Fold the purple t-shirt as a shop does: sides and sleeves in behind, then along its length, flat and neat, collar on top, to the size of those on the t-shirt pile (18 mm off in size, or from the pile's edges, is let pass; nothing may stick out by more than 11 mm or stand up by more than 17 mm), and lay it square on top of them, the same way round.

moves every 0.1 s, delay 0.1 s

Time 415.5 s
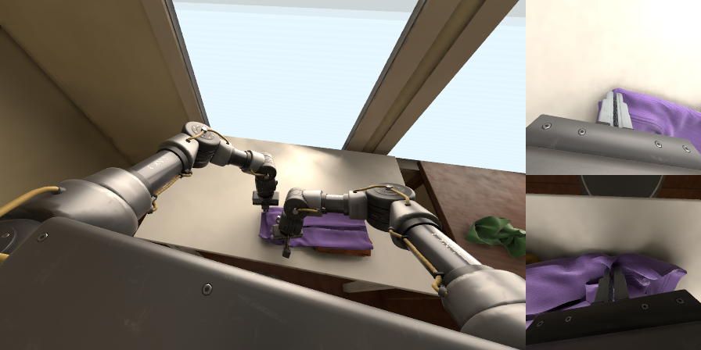C554 R523693306499600506400500491005e580600299 L504693338503600495600496495003e454586338 E514554

R502494500499500503500 L503491500
R502492499499500504500 L504488500500500498500
R502491500500500504500 L505486500500500497500
R502490500501499505500 L506484500500500497500
R503490500501500505500 L507483500500500497500
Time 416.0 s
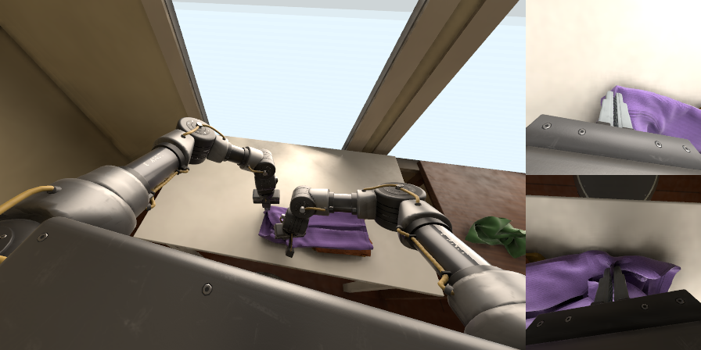C554 R524690305494600506401494491005e586599298 L506688338507600495600492496003e451583340 E514554

R503489500500500505500 L507483500
R503490499500500505500 L508482500500500498500
R503490500500500505500 L509481500
R503491499500500504500 L509482499500500498500
R503492500500500504500 L508484499
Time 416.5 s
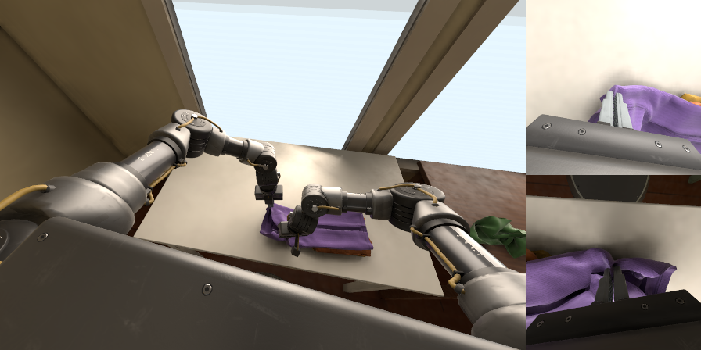C554 R526685305486599506401487491005e594597297 L510679338510599495599489496003e451578341 E514554

R503494499500499503500 L506487499499500499500
R502496500 L504492500499500499500
R501498500500500501500 L502496500
hold
R499500500
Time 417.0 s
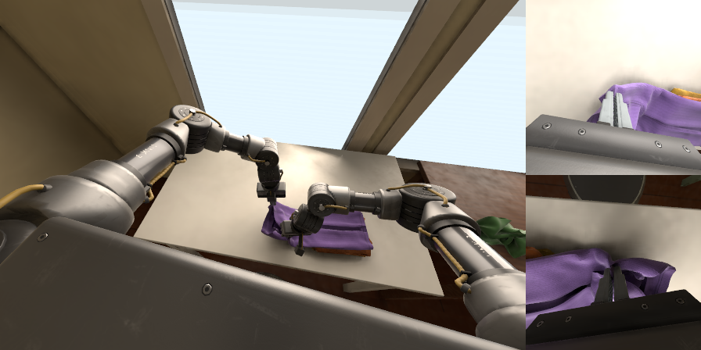C554 R527683305483598506402484490005e597596296 L512675338512599494599488496003e451576342 E514554

hold
hold
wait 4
R501497500500500501500 L503495499
R502494500500500503500 L507489499500500499500
R504491500500500504500 L511483499501500498500
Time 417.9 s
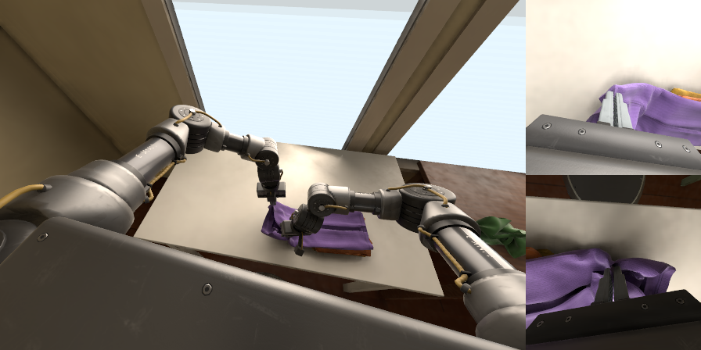C554 R527683305483598506402483490005e598596296 L513675338512599494599488496003e451575342 E514554

R505489499500500505500 L512480499500500498500
R507488499500500505500 L515477499500500498500e506484503
R508486499501500505500 L517476498500500498500
R509485499501500506500e522490494 L519474499500500497500
R510484499501500506500e524489493 L520474498
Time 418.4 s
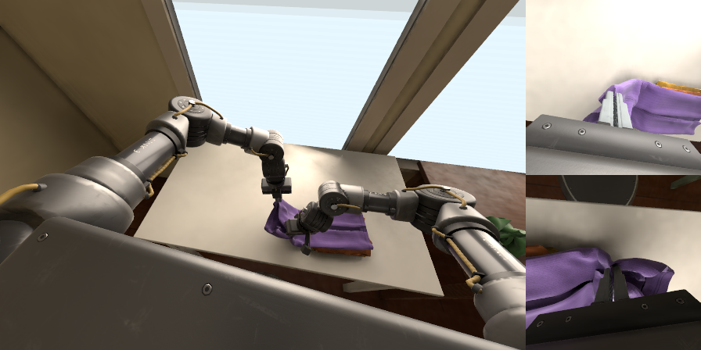C554 R529677305475597507403476490005e607594293 L519665337515599495599485496003e454569343 E514554

R512483499500499506500e525489491 L522472499500500497500
R512482499500499506500 L523473498
R514483499500500506500 L524474498500500497500
R514483499500500506500 L524475498
R515483499500500505500 L523477499500500498500
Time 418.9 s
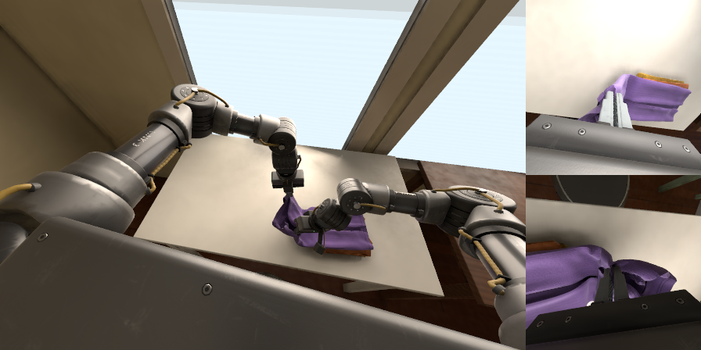C554 R535669305466594507406467490005e619589288 L529652336519598494598481496003e460562344 E514554

R514484499500500505500 L523478499500500498500
R513486499500500504500 L520482499500500498500
R511488500500500504500 L517484499500500498500
R507493500 L510491499
hold
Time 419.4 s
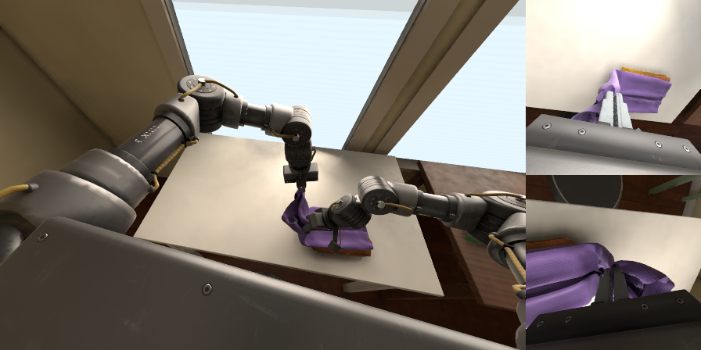C554 R541662305460591507409460490005e627585282 L539643336522597494597478496003e466557343 E514554

L501499500500500500504
R499500500
hold
hold
hold
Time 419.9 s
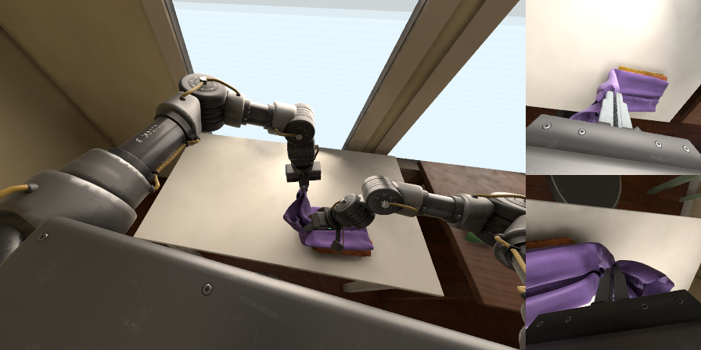C554 R542662304459591507409460490005e627585282 L540643336522597494597478496003e466557342 E514554

hold
L499500500
hold
hold
R499500500 L499500500 B500500499
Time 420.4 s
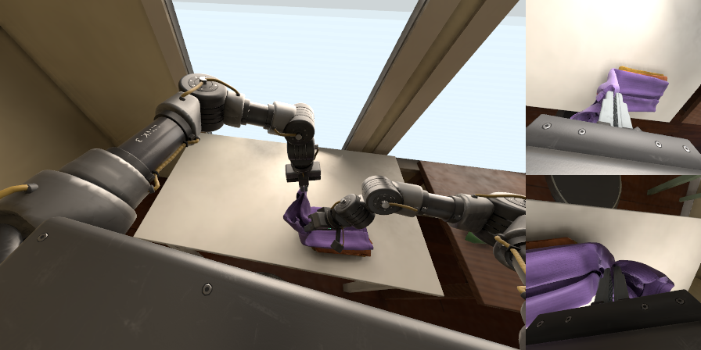C554 R542662304459591507409460490005e627585282 L539643336522597494597478496003e466557342 E514554

L498500500500499500500 B500500497
R499500501500499500500 L498500501 B500500495
R498499501 L498500501 B500500493
R497499501500499500500 L497500501 B500500492
R496500501500499500500 L495500501500499500500 B500500490
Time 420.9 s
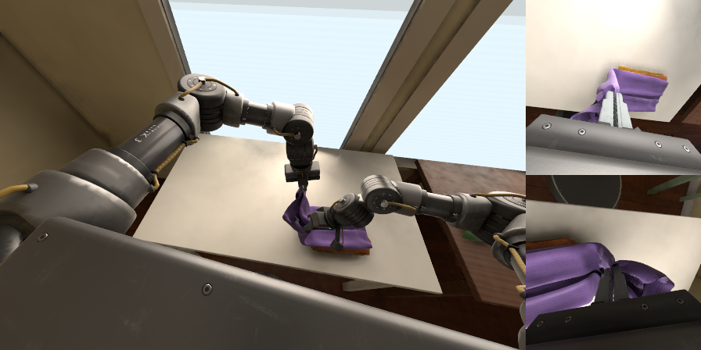C554 R541662305459591507409460489005e627585283 L538643336522597495597478497003e465557343 E514554

R496500502500498500500 L494499502500498499500 B500500488
R494500503 L492499503 B500500486
R493499503500498500500 L491500503500498500500 B500500486
R492500504500498500500 L489500503500497500500 B500500485
R491500504500497500500 L488500503500497500500 B500500483
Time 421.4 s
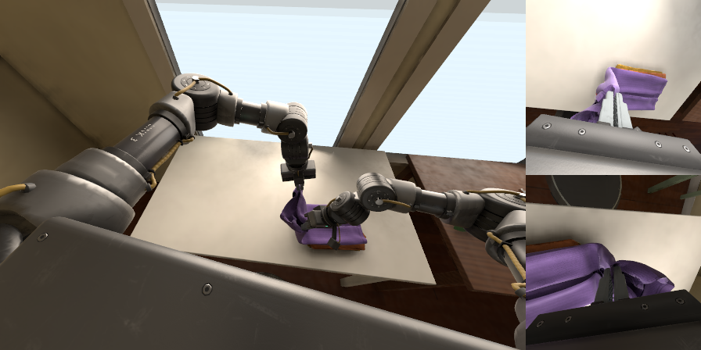C554 R538662306459591505409460486005e624585285 L535643337522597495597478500003e461558344 E514554

R490500504500497500500 L487500504500497500500 B500500481
R489499504500496500500 L486500504500497500500 B500500480
R489499505500496500500 L484500504500496500500 B500500479
R488500505500496500500 L483500504500496500500 B500500478
R487500505500496500500 L482500504500496500500 B500500477
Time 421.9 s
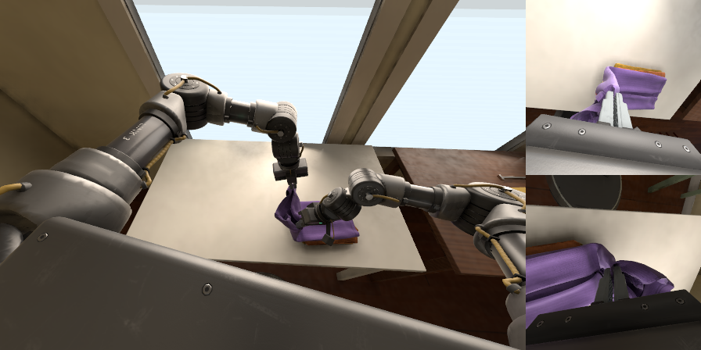C554 R533662308459591503410460481005e619585290 L528643339523597497597477505003e454558345 E514554

R486500505500496500500 L481500504500496500500e482496503 B500500477
R485499506500495500500 L480500504500495500500 B500500476
R484500506500495500500e485497512 L479499504500495500500 B500500475
R484500505500495500500e485497512 L479499505499495500500 B500500475
R484500504500495500500e485498511 L478500504499495500500 B500500475
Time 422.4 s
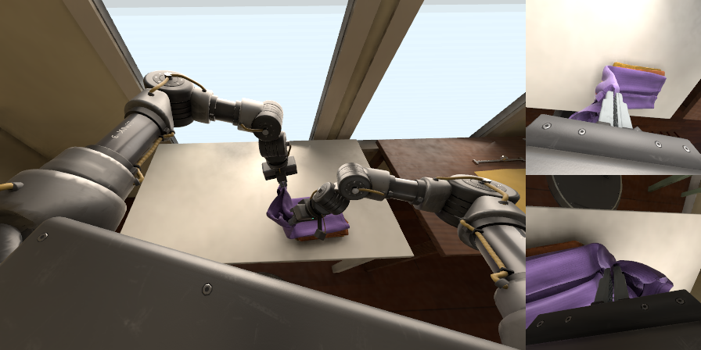C554 R526662311459591500412461474005e612585295 L518643341523597498597477513003e444557346 E514554

R483500504500495500500e484500510 L478500503500495500500 B500500474
R483499505500495500500e484500509 L477500503500495500500 B500500474
R482499504500495501500e483499509 L477500502500495501500 B500500474
R483500504500495500500 L476500502500494501500 B500500474
R483500504500495500500 L477500501500494500500 B500500474
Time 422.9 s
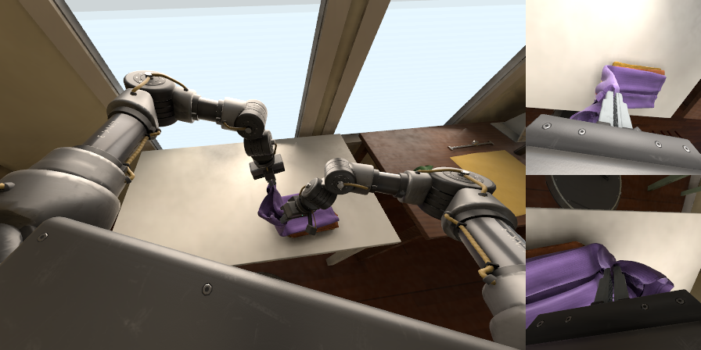C554 R518662313459591496415460467005e604584299 L508643343523597500595478521003e434557346 E514554

R482500503500494500500 L476500502500494500500 B500500474
R482499503500494500500 L477500501500495500500 B500500475
R482500502500494500500 L477500500500495500500 B500500476
R482500502500495500500 L477500500500495500500 B500500477
R483500502500495500500 L477500500500495500500 B500500477
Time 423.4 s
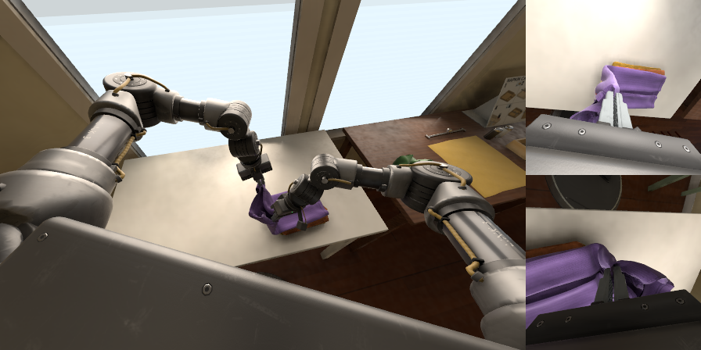C554 R510662314460591492418460459005e595584303 L497643343523597502593478530003e423557345 E514554

R483499502501495500500 L479500499500495500500 B500500478
R484499502501495500500 L479500499500495500500 B500500478
R485500501500496501500 L480500499500495500500 B500500480
R485500500500496501500 L481499499500496500500 B500500481
R485500500500496500500 L481500498500496500500 B500500483
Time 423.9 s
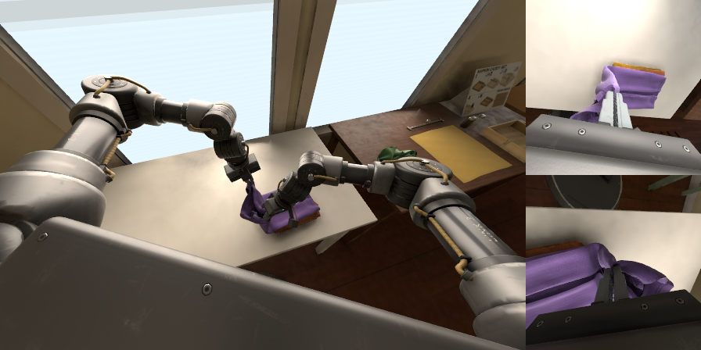C554 R502662315460591490421460453005e587584306 L487643343523597504590478537003e413558343 E514554

R486499500500496500500 L482500498500496500500 B500500484
R487500501500496500500 L483500497500496500500 B500500485
R488500500500496500500 L485499498500496500500 B500500486
R490500500500497500500 L487499498500497500500 B500500488
R491499499500497500500 L488500498500497500500 B500500490
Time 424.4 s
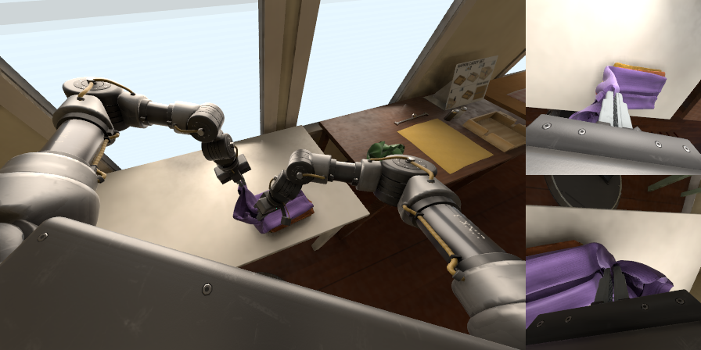C554 R496662315461591487425460448005e580584307 L480643342522597505588477543003e406558341 E514554

R492500500500497500500 L489500498 B500500492
R492500499 L490500498500498500500 B500500493
R493500499500498500500 L491500499500498500500 B500500495
R495500499 L493500499500498500500 B500500497
R496500500500499500500 L494500499
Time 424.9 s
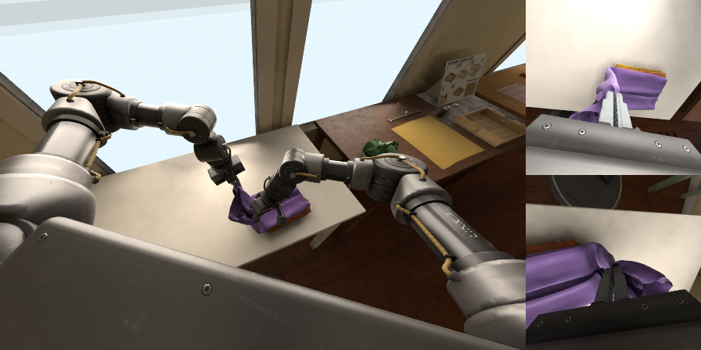C554 R493662315461591486426460445005e576583308 L475643341522597506586478546003e402558339 E514554

R496499500500499500500 L496499499500499500500
L497500499
R498499500
R499500500 L498500499
hold
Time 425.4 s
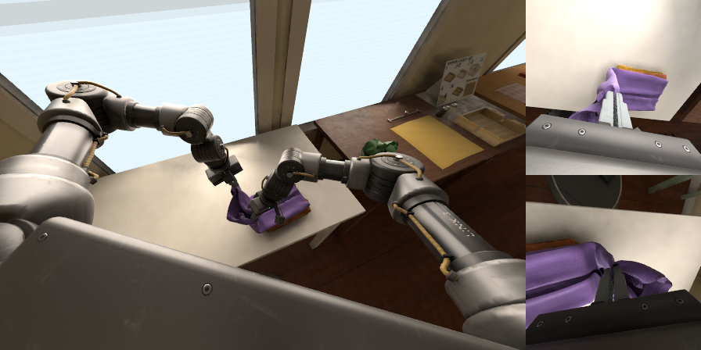C554 R492662315462591486427461444005e575583308 L474643341522597506586478546003e400558338 E514554

hold
hold
R503496501 L504495502
R506492503 L508490504
R509489505500499500500 L512487507
R510489505 L514487507500499500500
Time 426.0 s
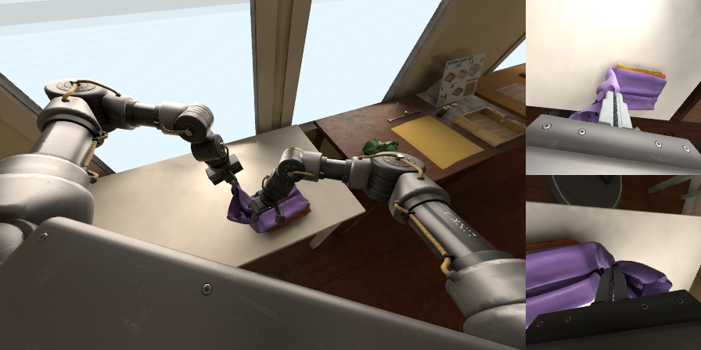C554 R493661316462591486427461444005e577582309 L475641342522597506586477546003e402556339 E514554

R512490506 L517487508
R513491506500499500500 L518488510
R514493508 L519492511500499500500
R515495508500499500500 L521495512
R516500509 L524499513
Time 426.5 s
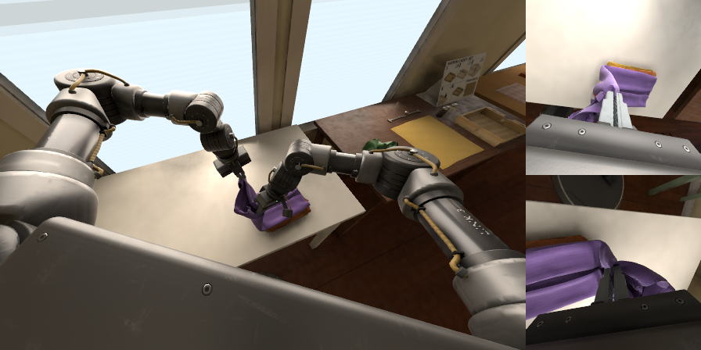C554 R499656319462591485428461443005e581578309 L483636346522597506585478548003e410553342 E514554

R518503509 L526503514
R519508510 L528510515501500499500
R520511511 L529514516
R519514510 L529518516501500499500
R518515510 L528519515501500499500
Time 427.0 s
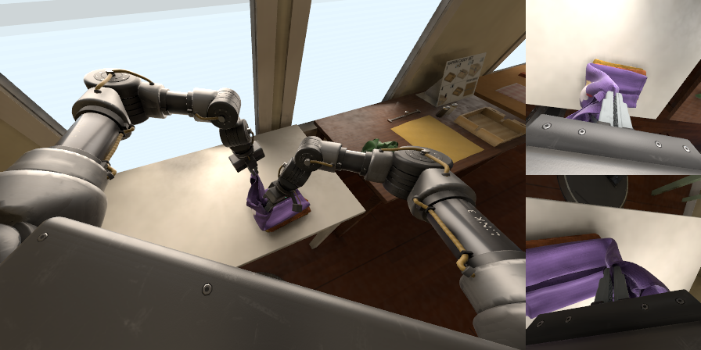C554 R507659324462591485428461443005e586579308 L495639353523597507585477548003e423557345 E514554

R517514509 L526519514501500498500
R516512508 L524518513
R514511507501500499500 L523517513501500498500
R512511507 L521518511
R511511507501500498500 L520518511e520510499
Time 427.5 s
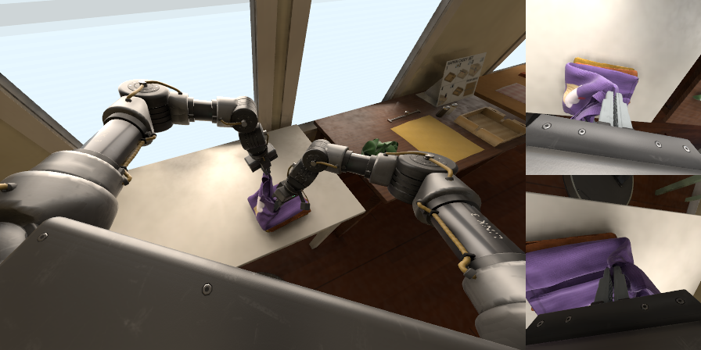C554 R514665328463592485428461443005e589581307 L507648360525597507584475548003e434563346 E514554

R511510506 L518518510501499499500e520509499
R509509505 L516517509
R508509504500500499500 L514516508501500499500
R506508503 L512513506501500499500
R505507502501500499500 L510512505501500499500
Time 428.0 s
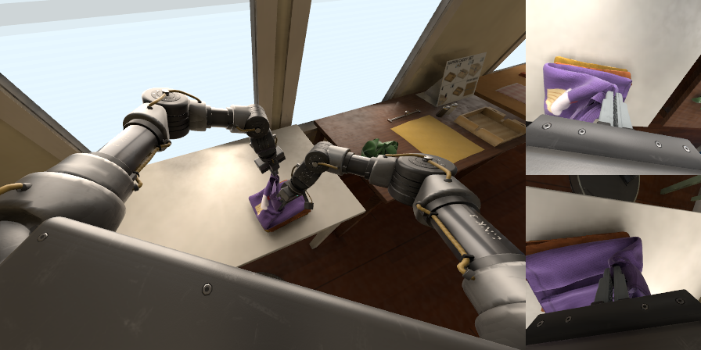C554 R519670330464592486427463442005e588582306 L515656364526596508584474548003e442567345 E514554

R503504501 L506508503
hold
hold
hold
hold
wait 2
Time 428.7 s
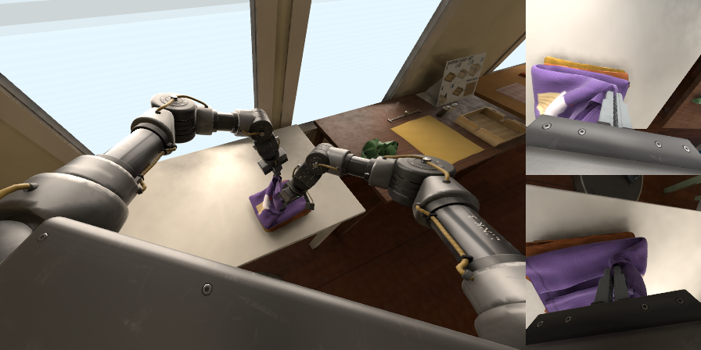C554 R520671331465593487427464442005e589582306 L517659365526596509584473548003e444569344 E514554

hold
R502501500499500502500 L503502501
R503503501498500503500 L505505502501500499500
R505506501497500505500 L507509503
R505507502497500506500 L508510503
R506507502496500507500 L508512503500500499500
R505507502496500507500 L509512504501500499500
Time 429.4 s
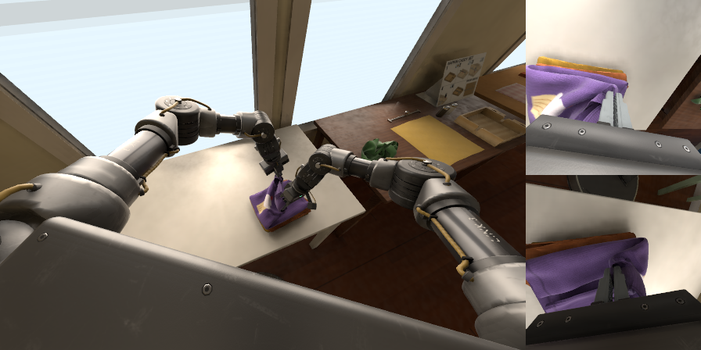C554 R522673331459590483429457443005e590585304 L520662366527596509583472547003e447572344 E514554

R505508502496499507500 L509513504
R505508502496499507500 L509514504501500499500
R505508502495500508500 L508515504
R505507502496500508500 L508515505501500498500
R504507502496500507500 L507514504
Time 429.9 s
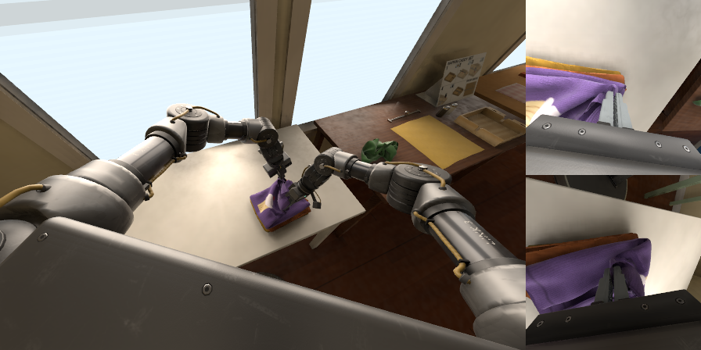C554 R524677333449583477435445447005e589588303 L524669368528595510583470547003e452576342 E514554

R504506502497500506500 L505513503
R503505502497500505500 L505510502
R503504502498500504500 L504509503
hold
R501501500
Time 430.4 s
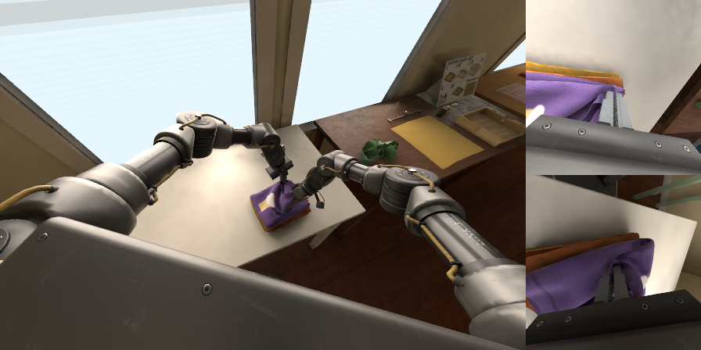C554 R526680334442577473441437449004e586590303 L526674370529595510583469547003e456580340 E514554

L500500500
hold
hold
R500500500500500501514
hold
hold
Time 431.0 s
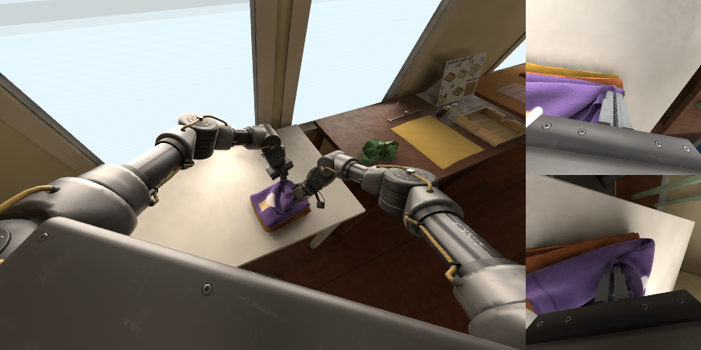C554 R526680334441576473441437449016e586590303 L526674370529595511583469547003e456580340 E514554

hold
R501499500
R501498500
R503496501
R506493502
R509490504
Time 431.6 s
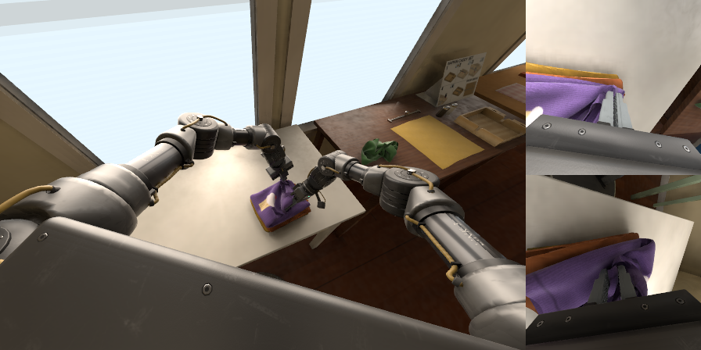C554 R527679334441576473441437449018e587589303 L526674370529595511583469547003e456580340 E514554

R510487505
R509489505
hold
R501498500499499500500
hold
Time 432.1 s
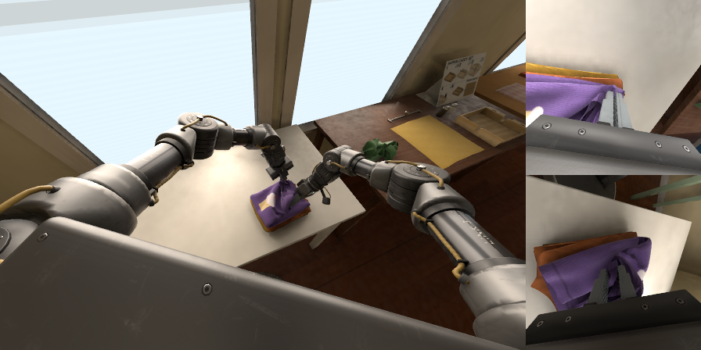C554 R530675336441576473441437449018e589587304 L526674370529595511583469547003e456580340 E514554

hold
hold
R501500500
hold
hold
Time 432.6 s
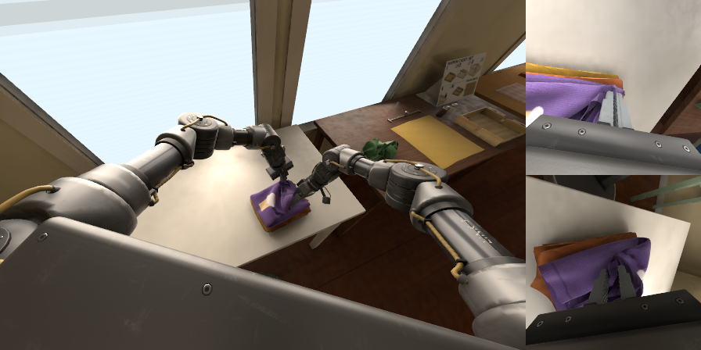C554 R530675336441576472442436449018e588586304 L526674370529595511583469547003e456580340 E514554

R504499501502501499500
R509497502503501497500
R515494502504501495500
R517492503505501494500e522488497
R520492503506501494500e525487496
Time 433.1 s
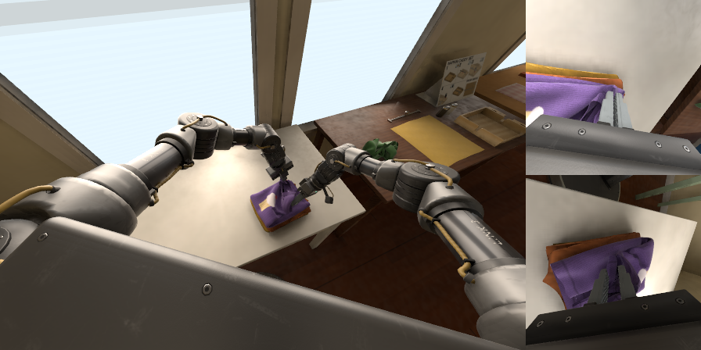C554 R535673336445580476438442447018e595584303 L526674370529595511583469547003e456580340 E514554

R521492503507501493500
R521491502506501492500
R521491502506501492500
R520491502505501492500
R519491502505501492500
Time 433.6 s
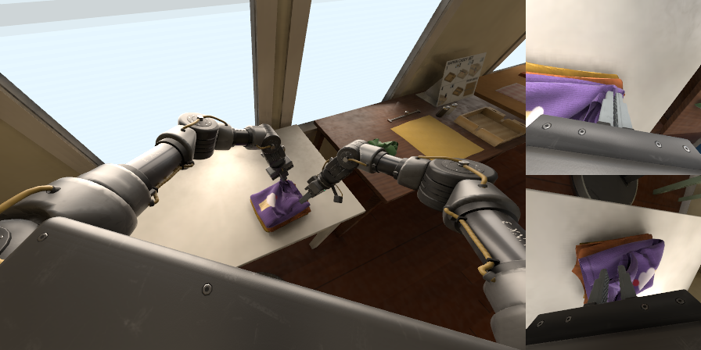C554 R545669338455588486431456443018e605579301 L526675370529595511583469547003e456580340 E514554

R515492501504500493500
R513494500504500494500
R508496500
hold
hold
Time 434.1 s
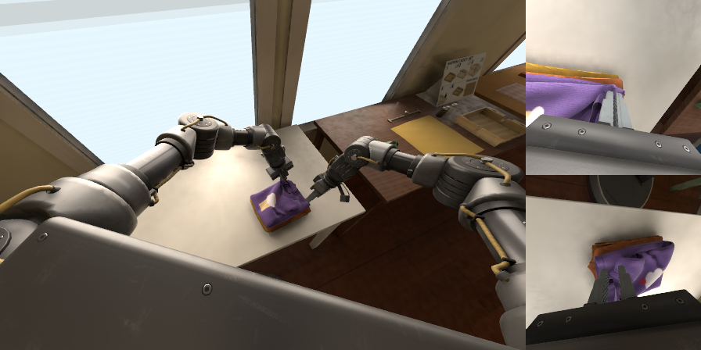C554 R550666338462592491427464441018e609575300 L526675370529595511583469547003e456580340 E514554

hold
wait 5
L501503501
L501506501
L502509502
L502510502
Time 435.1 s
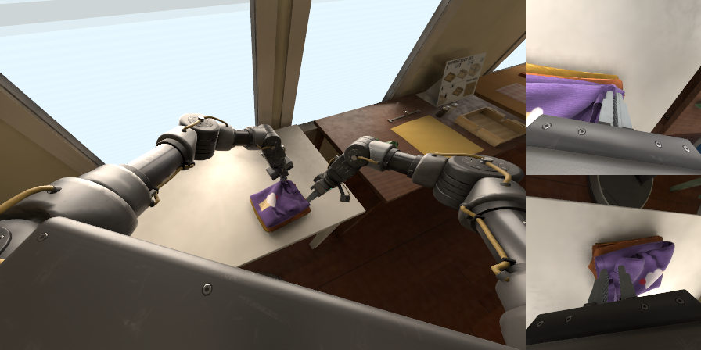C554 R550667338462592491427464441018e609576300 L527676370529595511583469547003e457581339 E514554

L503510503
L502509502
hold
hold
hold
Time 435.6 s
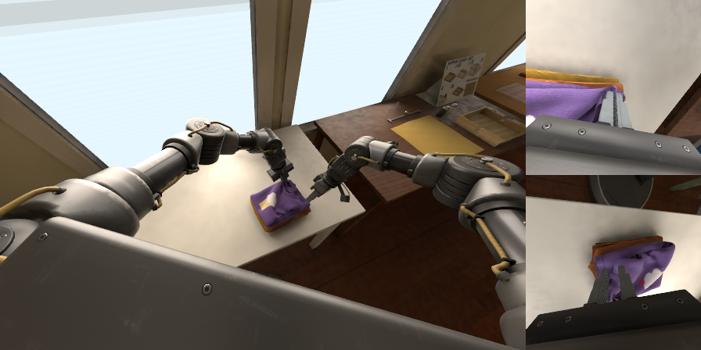C554 R550667338462592491427464441018e609576300 L527680371530595511583469547003e460583338 E514554

L501500502500500500523
L503500503
L505499503
L506498502
L505496502501500499500
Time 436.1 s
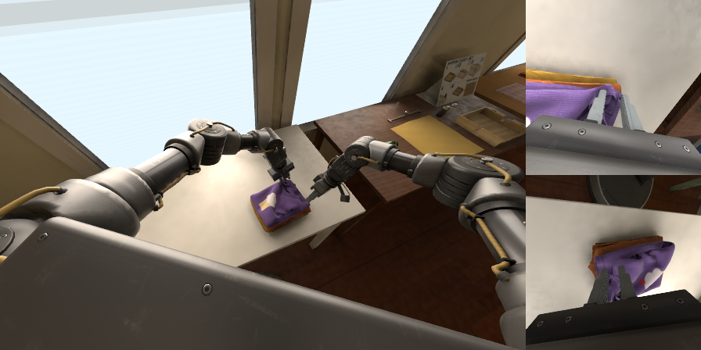C554 R550667338462592491427464441018e609576300 L529679372530595510583469547026e462583337 E514554

L504493502501500498500
L502488502
L501483501500499499500
L497477497499498500500
L494474494498497501500
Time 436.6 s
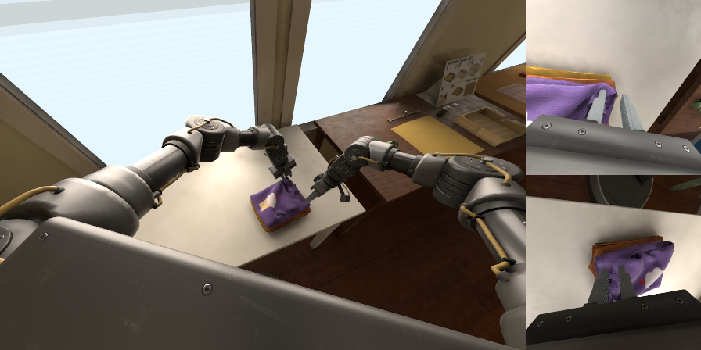C554 R550667338462592491427464441018e609576300 L530673373531594511582467548026e459580339 E514554

L494480495
L497491497499499501500
hold
hold
hold
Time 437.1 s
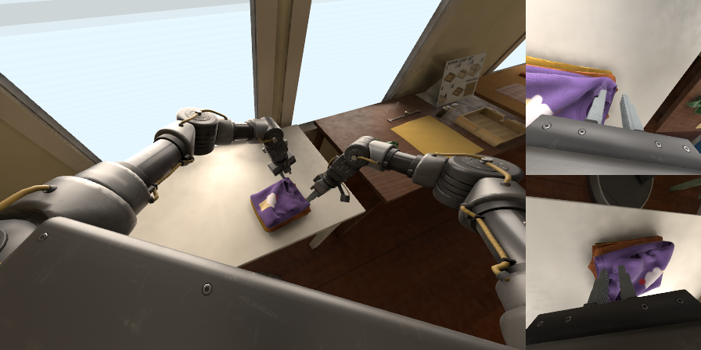C554 R550667338462592491427464441018e609576300 L528668371530595511581469550026e457577341 E514554

hold
R499499499500500499495 L497498496499497500540
R498498499 L494496492498494500540
R497498500500500499495 L491495489497492500540
R496498500500500499500 L490494487497491501540e487496503
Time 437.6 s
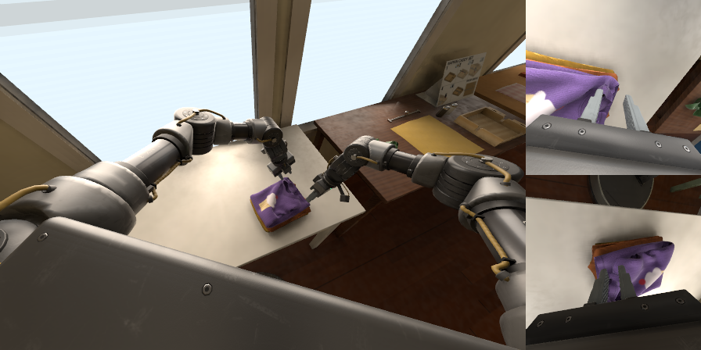C554 R549666338463592491427465441013e609575300 L527667369529595511578470555052e454577341 E514554

R496498500500500499496 L488493486497490501540
R496498499500500499500 L488493485497490501540
R496499499500500499496 L487493485496489501529
R495499499500500498500 L488494484496488501500
R495499500 L487495484496487501500
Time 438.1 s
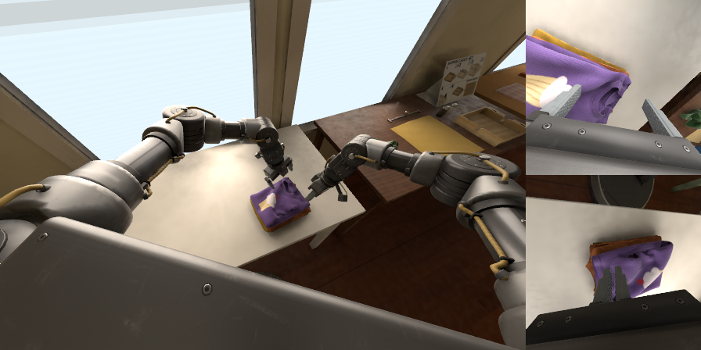C554 R548666338465593491426466441007e607575301 L521664362526596510567475570109e447576343 E514554

R495498500501500498500 L487496483495487501500
R496499499 L486497483495486501500
R495499499500500498500 L487498483496485502500
R495500499500500498500 L487500483496483502500
R495499499500500498500 L487500483496482502500
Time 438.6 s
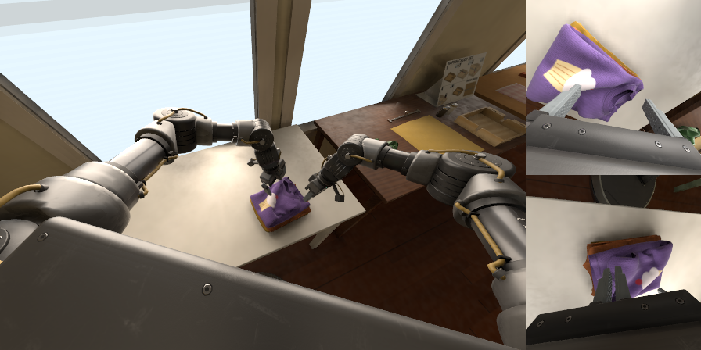C554 R545665338468594491425469441007e605574303 L515663355521597510549481585109e442577342 E514554

R495500499500500498500 L486501483496481502500
R494499499500500498500 L487501482496481502500
R494500499 L488501483496481502500
R494500499500500499500 L487501484496481502500e496502499
R494501499500500499500 L488501484496481502500e498497501
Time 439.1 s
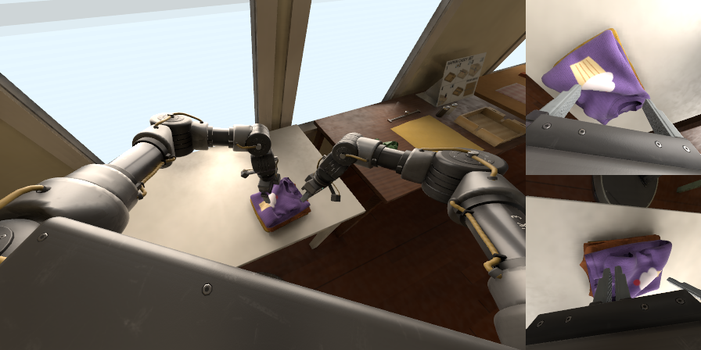C554 R543665337470595491425471441007e603574304 L509663347516598509521488597109e439580341 E514554

R495501500500500498500 L488502484497481502500e499492503
R495502499 L489503485497482502500e501491503
R495502499 L489503486496482502500e501491503
R495503499501500499500 L490503487496483502500e500494502
R495503499 L490504486496483501500e501497501
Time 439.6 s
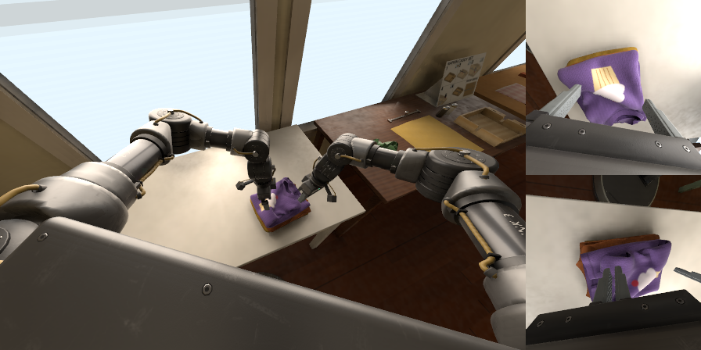C554 R540666337472596491424472441007e600575305 L503664340511599507491494599109e439577343 E514554

R495503499500500498500 L491504487497484501500e500494502
R495503499 L491505489497484502500
R495503499500500499500 L492505490497485502500
R496504499501500499500 L493506490497486501500
R496503499 L494505491497487501500e499500500
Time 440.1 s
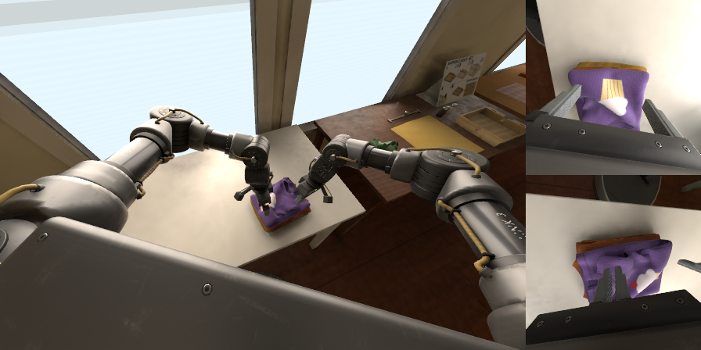C554 R538668336474596492423474441007e598576305 L500667334507600505466498594109e439577342 E514554

R496503499500500499500 L494505492498488501500e501494502
R496503500 L495505493498489501500e502494502
R497503500500500499500 L495505494498491501500
L497503496498494501500
hold
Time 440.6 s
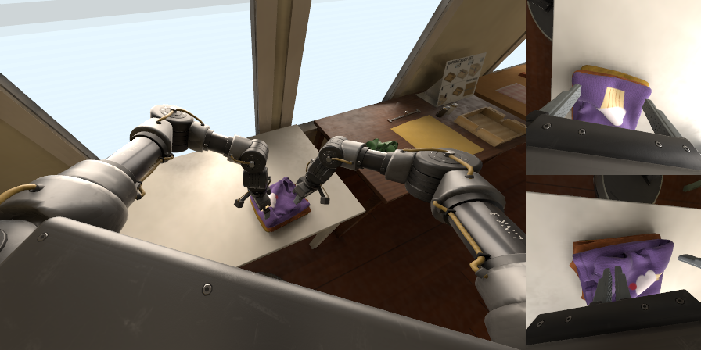C554 R536669336475597492423475441007e596577306 L497669331505600502451500587109e440576343 E514554

L500500500
hold
hold
L500503500
L501507501500500501500
L501511501500501502500
